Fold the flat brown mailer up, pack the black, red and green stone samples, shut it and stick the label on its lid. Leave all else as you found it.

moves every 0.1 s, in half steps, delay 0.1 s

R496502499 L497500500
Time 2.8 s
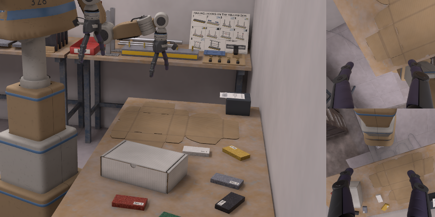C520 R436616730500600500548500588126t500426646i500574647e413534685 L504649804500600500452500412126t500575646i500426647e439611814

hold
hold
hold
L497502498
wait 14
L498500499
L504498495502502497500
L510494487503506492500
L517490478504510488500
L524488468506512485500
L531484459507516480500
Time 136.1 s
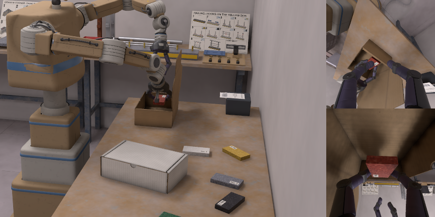C520 R506680782509571570401499514043t500471645i500530646e457610700 L505654818502591458582523553030t500524646i500477647e461581881

R497540498
R497522498
R500514497t500527490i500460482
R500508497t500510498i500485497
R498504499t500499500i500501500
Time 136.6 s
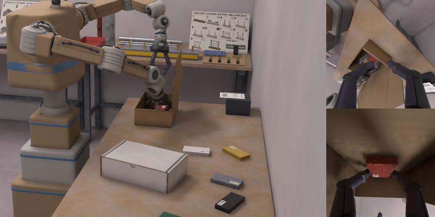C520 R506688782510571570401500514043t500470645i500530646e456615702 L505654818502591458582523553030t500524646i500477647e461581881

Rt500497500i500503500
R497502498t500495500i500504500
Rt500495500i500504500
hold
R498500499
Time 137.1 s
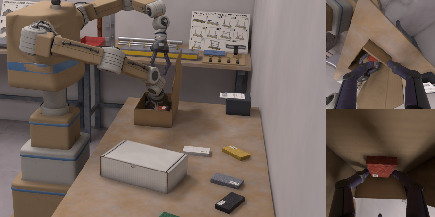C520 R505688782510571570401500514054t500464646i500535647e456615702 L505654818502591458582523553030t500524646i500477647e461581881

hold
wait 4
R495500496
hold
hold
hold
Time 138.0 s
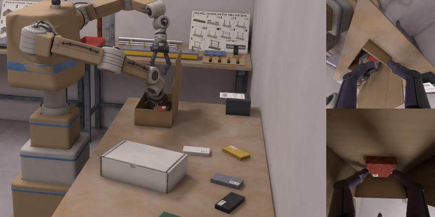C520 R505688781510571570401500515056t500463646i500536647e456614701 L505654818502591458582523553030t500524646i500477647e461581881

R498456499
R498408499
R496390495
R494398488500502500500t500494500i500506500
R490424457499512504500e497436445
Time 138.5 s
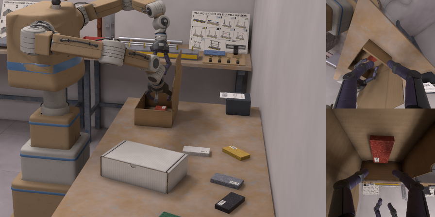C520 R505670781511571570401501515057t500463646i500536647e457601693 L505654818502591458582523553030t500524646i500477647e461581881

R481456423500522507500e487452415
R475480401500528507500e476466399
R475494393498530509500e468480403
R475500391497530508500e463486407
R475500393497530508500e456484416 Le502492494
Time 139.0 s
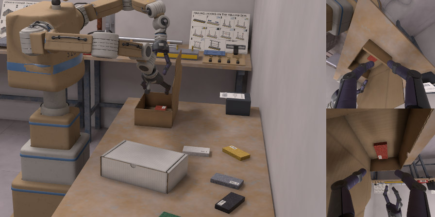C520 R501661758523573565407495538068t500457646i500542647e450594668 L505654817501591458582523553030t500524646i500477647e461581881

R475500391498532509500e449480419
R475504393498530509500
R477500392497532508500
R476502396497530508500
R477500395497530508500
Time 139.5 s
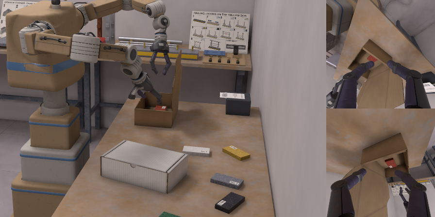C520 R495660728536576554424490564068t500457646i500542647e434592647 L505654818501591458582523553030t500524646i500477647e461581881

R479500396497530508500
R485500398497532510500
R489500399497534510500
R496500396496536509500e451484473
R500500397497536508500e457486480
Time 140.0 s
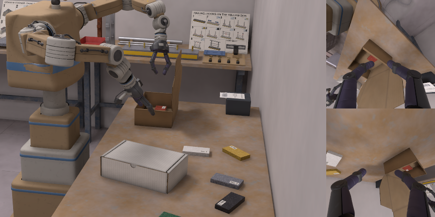C520 R491660699544580540448487584068t500457646i500542647e417592636 L505654817502591458582523553030t500524646i500477647e461581881

R501500396496536509500e465486486
R500500397496536509500
R501500396496536509500
R501500396496538509500
R501500396496538509500
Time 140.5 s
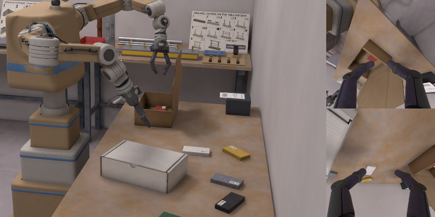C520 R491659669548585521481486597068t500457646i500542647e408591632 L505654817502591458582523553030t500524646i500477647e461582881

R500500397496536509500
R493500397496536509500
R485500398495536506500
R472502401495532506500e481488495
R458504403495528506500
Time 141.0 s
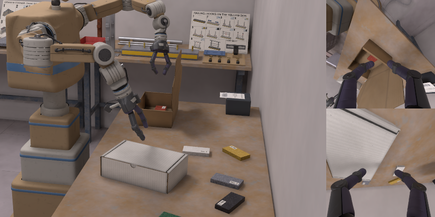C520 R489659640545589503515489598068t500457646i500542647e403591631 L505654817502591458582523553030t500524646i500477647e461581881

R455502408495526506500
R451504405497528508500
R453504407498528506500
R453504404497528508500
R453502407495526506500
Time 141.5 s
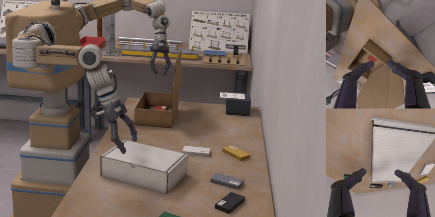C520 R478660616539592492538492592068t500457646i500542647e397592629 L505654817502591458582523553030t500524646i500477647e461581881

R452502408495526506500
R446506412495524506500
R441510412496522505500
R434512415496520505500
R429512418496518505500
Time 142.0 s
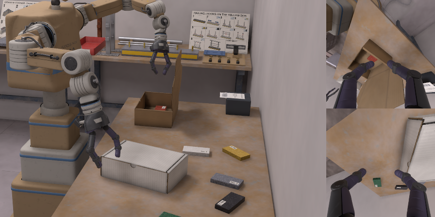C520 R462661587530593481560497580068t500457646i500542647e395594629 L505654817502591458582523553030t500524646i500477647e461581881

R430512424496516505500
R432514428496516505500
R459508459
R488502489
R497500500
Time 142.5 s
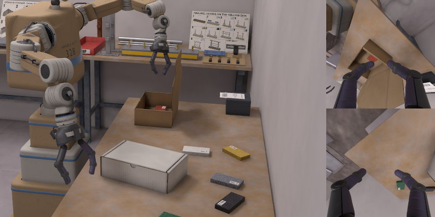C520 R447664570525594477569500572068t500457646i500542647e397594629 L505654817502591458582523553030t500524646i500477647e461581881

hold
B500499501
B503493507
B508481518
B514468530
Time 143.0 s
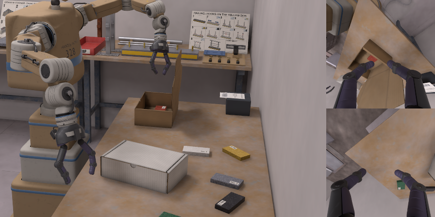C520 R450663569525594476568500573068t500457646i500542647e401594625 L504654817502591458581523554030t500524646i500477647e459581879

B519457540
B523449547
B525447549
B525448549
B521454544
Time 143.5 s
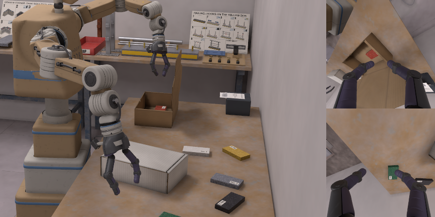C520 R492664555528594481555500583068t500457646i500542647e436594603 L505654809509591459571523566030t500524646i500477647e450581862

B517462536
B512473525
B506486513
hold
hold
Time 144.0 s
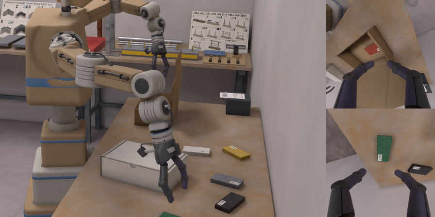C520 R518664551530594484547500588068t500457646i500542647e452594594 L506654805513591460564523573030t500524646i500477647e445582855

hold
hold
R500506500
hold
hold
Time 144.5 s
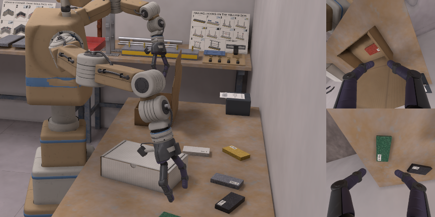C520 R517664551530594484547500588068t500457646i500542647e453594594 L506654805513591460564523573030t500524646i500477647e446581854

R494542511
R492586517 L497502500
R493594512
R495582506t500505500i500495500
R496562505
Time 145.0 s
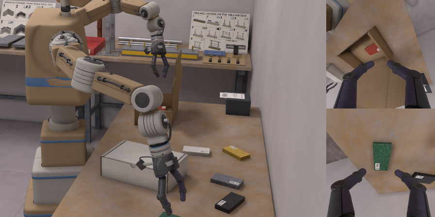C520 R516680554530594484547501588068t500457646i500542647e452600593 L506654805513591460564523573030t500524646i500477647e446581854

R498538503t500505500i500495500
R498526503t500505500i500495500
R499518502t500505500i500495500
R497512500t500505500i500495500
Rt500505500i500495500
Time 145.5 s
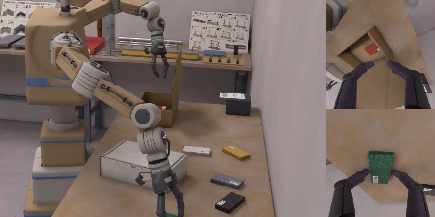C520 R516689554530594484547500588052t500466646i500534647e453603594 L506654805513591460564523573030t500524646i500477647e446581854

Rt500504500i500495500
R499502502t500501500i500498499
Rt500513497i500479494
Rt500526491i500461484
R497498500t500535485i500451475
R497492500
R499478502t500536484i500451474
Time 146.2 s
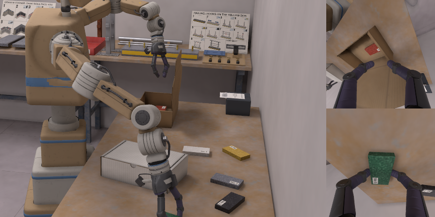C520 R516689554530594484547500588043t500470645i500530646e452603594 L506654805513591460564523573030t500524646i500477647e446581854

R499466502t500535485
R499448502
R499436502
R498434503
R498432503
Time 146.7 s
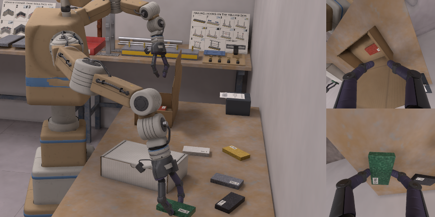C520 R516674554530594484547500588043t500470645i500530646e449598593 L506654805513591460564523573030t500524646i500477647e446581854

R499420502
R499418502
R498444503
R496480505
hold
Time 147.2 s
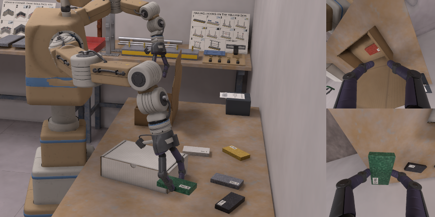C520 R516659554530594484547500588043t500470645i500530646e450594593 L506654805513591460564523573030t500524646i500477647e446581854

hold
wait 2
R499500504
R500500507
hold
hold
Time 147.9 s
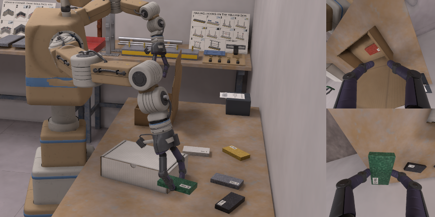C520 R516659554530594484547500588043t500470645i500530646e450594593 L506654805513591460564523573030t500524646i500477647e446581854

hold
R508500539500486500500
R521500579500470500500
R523500593500462500500
R523500593501462498500
R524500594501462498500
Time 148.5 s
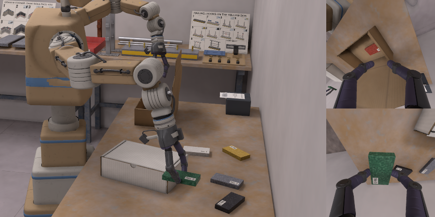C520 R521659570533594490527501596043t500470645i500530646e447595592 L506654805513591460564523573030t500524646i500477647e446581854

R524502591500462500500e516486509
R524500591500462500500e522482511
R524498591501462498500
R522500590503462500500
R521500591502464501500
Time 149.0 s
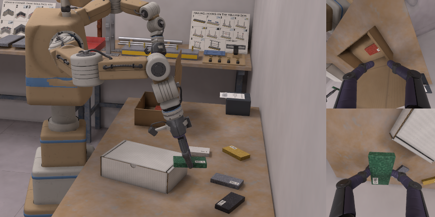C520 R528659592535594501495501600043t500470645i500530646e450593593 L506654805513591460564523573030t500524646i500477647e446582854

R507500593500464500500
R490500596500464500500
R471500594500468500500
R461500594503468500500
R455500596503468500500
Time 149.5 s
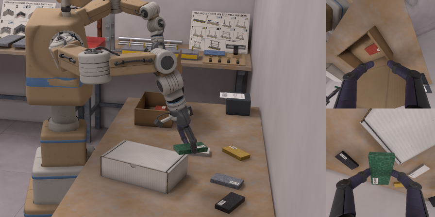C520 R527659621532594513460501592043t500471645i500530646e454593595 L506654805513591460564523573030t500524646i500477647e446581854

R455500596500468500500
R456500595500468500500e514486508
R455500596502468501500e520480513
R454500593502470501500
R456502595502468501500
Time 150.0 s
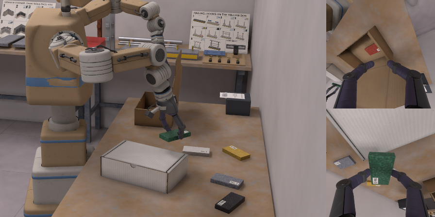C520 R515659647526594522435501576043t500470645i500530646e458591597 L506654805513591460564523573030t500524646i500477647e446581854

R456502595502468501500
R456500597500468500500
R457500596500470500500
R458502599502470501500e554472551
R465502599502472501500e557468561
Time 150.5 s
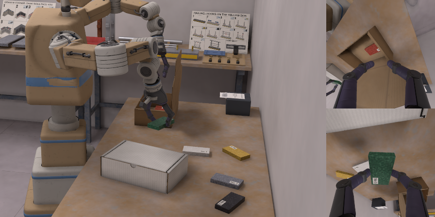C520 R503659673519594528416501553043t500471645i500530646e471587607 L506654805513591460564523573030t500524646i500477647e446581854

R472502599502476501500
R475504599502478501500
R475504602501478498500
R475504602501476498500
R477504603500478500500
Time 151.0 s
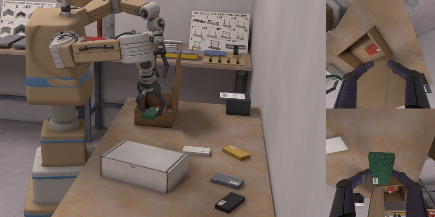C520 R496660701512594532406501533043t500471645i500530646e487583630 L506654805513591460564523573030t500524646i500477647e446581854

R490504603502484501500e532486600
R504502604503488500500e522484600
R515502602501492498500
R521504599501494498500
R521502601503494500500
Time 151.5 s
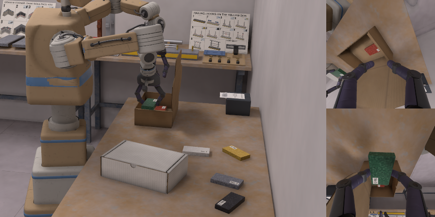C520 R496661730507594532402500520043t500471645i500530646e493583658 L506654805513591460564523573030t500524646i500477647e446581854

R521504599503494500500
R521514594501494498500
R518530579501494498500
R511554548
R506576512
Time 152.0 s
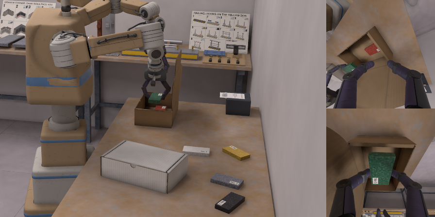C520 R501665754504594533401499515043t500471645i500530646e492586678 L505654806513591460564523573030t500524646i500477647e446581854

R503586492e504540505
R501584488
R500562493
R498540496
R498522496
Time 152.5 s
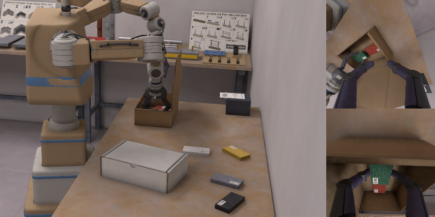C520 R502685755505594534401500515043t500471645i500530646e492600682 L506654805513591460564523573030t500524646i500477647e446581854

R500514497t500527490i500461484
R500508497t500510498i500485497
R500506497t500499500i500501500
Rt500497500i500503500
Rt500496500i500504500
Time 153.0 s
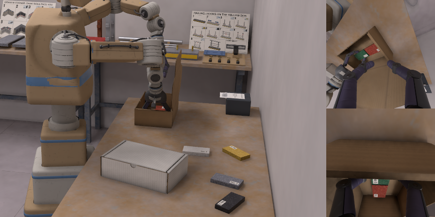C520 R502688755505594534401500515047t500469645i500532647e492601682 L506654805513591460564523573030t500524646i500477647e446581854

Rt500497500
hold
Rt500498500
Ri500501500
hold
hold
R497500498t500499501
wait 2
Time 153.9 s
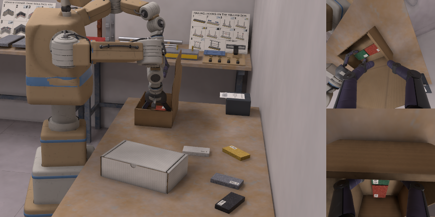C520 R502688755505594534401500515055t500464646i500536647e492601682 L506654805513591460564523573030t500524646i500477647e446581854

hold
hold
R500502497
R499502494
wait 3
R498456496
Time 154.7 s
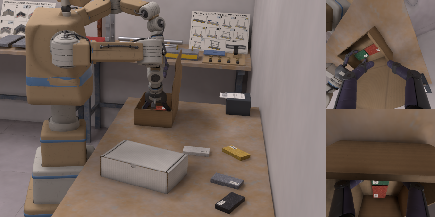C520 R502688755505594534401500515056t500463646i500536647e492601681 L506654805513591460564523573030t500524646i500477647e446581854

R498412496
R498396496
R496400492
R489422462500502500500
R482450428500504500500e503450430
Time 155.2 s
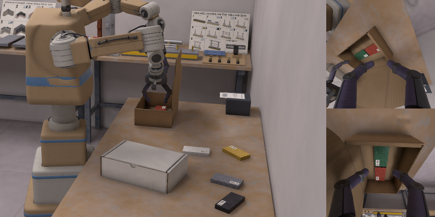C520 R501664751506594534401501515056t500463646i500536647e493586675 L505654806513591460564523573030t500524646i500477647e446581854

R477476405500506500500
R476496396500506500500t500495500i500506500
R478502393500508500500t500483500i500518500
R481502395500510500500t500472500i500529500
R488500393500514500500t500478500i500525500
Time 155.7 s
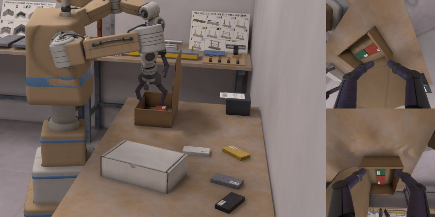C520 R495660724510593534403502523089t500447647i500552647e492583648 L506654805513591460564523573030t500524646i500477647e446581854

R498502393498516499500t500486499i500515499e472490401
R519502396498514499500e465494401
R539502402500512500500e459498406
R551502406500512500500
R556500410500512497500
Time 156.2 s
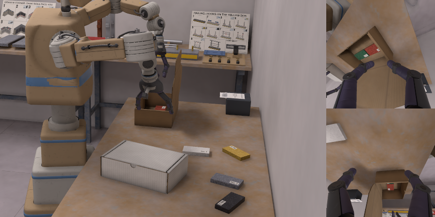C520 R503659697515593533406502535117t500433646i500567647e483584622 L506654805513591460564523573030t500524646i500477647e446581854

R558502411500512497500
R556500412500512497500
R550500415500518497500
R543500417501524496500
R534502423501530496500
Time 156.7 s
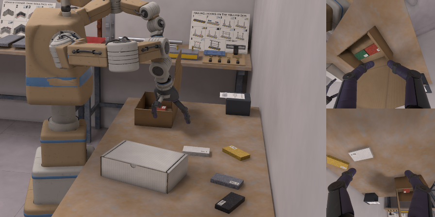C520 R516659675521593532412504547118t500433646i500567647e474587610 L506654805513591460564523573030t500524646i500477647e446581854

R526502429501534496500
R522502431502536494500e468498476
R523502430500538493500
R524502428500538493500
R522502431502536494500
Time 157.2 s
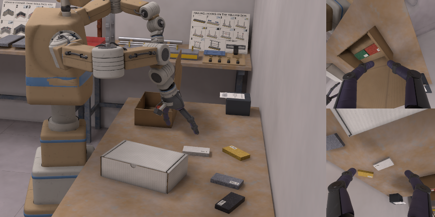C520 R525659653536591523435507575118t500432646i500567647e462591600 L506654805513591460564523573030t500524646i500477647e446581854

R523502430502538494500
R523502430501536496500
R523502430501536496500
R524500433500538493500
R525500431500538493500
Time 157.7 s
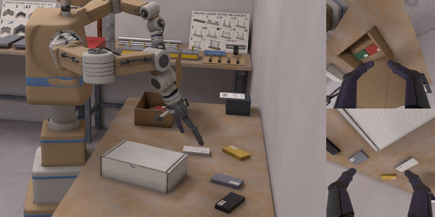C520 R532659633546588510465507593118t500432646i500567647e456593596 L506654805513591460564523573030t500524646i500477647e446581854

R525502431502536494500
R524502433502536494500
R523502430502538494500
R525506434502538494500
R528512436499538494500e514492511
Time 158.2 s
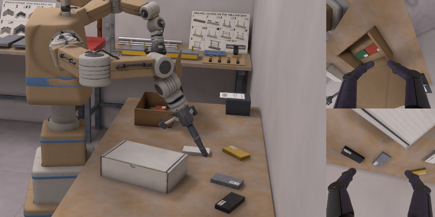C520 R540660614551586495500505600118t500432646i500567647e455595595 L506654805513591460564523573030t500524646i500477647e446581854

R533516440499536494500e522490514
R535520444500536493500
R535524444502538494500
R538526443502538494500
R537524445500536493500
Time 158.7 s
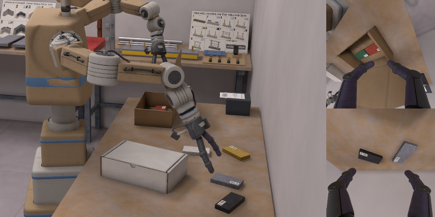C520 R550665597550584479534503594118t500433646i500567647e463595600 L506654805513591460564523573030t500524646i500477647e446581854

R537524445500536493500
R535524447502536494500
R536524449501536496500
R523516470500522497500
hold
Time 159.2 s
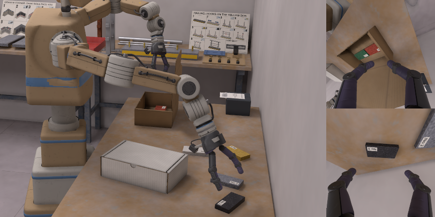C520 R559671583545582465561500580118t500433646i500567647e475599610 L506654805513591460564523573030t500524646i500477647e446581854

hold
hold
hold
hold
R498500503
R498500506
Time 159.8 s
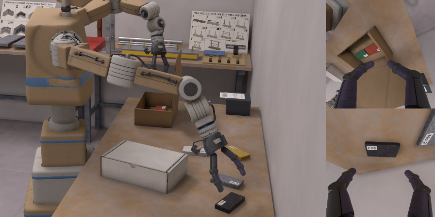C520 R559671583545582465561500579118t500433646i500567647e475599610 L506654805513591460564523573030t500524646i500477647e446581854

hold
hold
hold
R498526503
R498552503
R500562503
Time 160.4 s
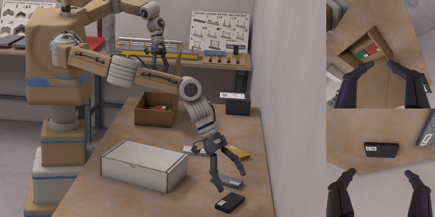C520 R559675584545582465561500579118t500433646i500567647e475602611 L506654805513591460564523573030t500524646i500477647e446581854

R500560503t500507500i500495500
R498548503
R497536500i500495500
R499524502i500495500
R499516502i500495500
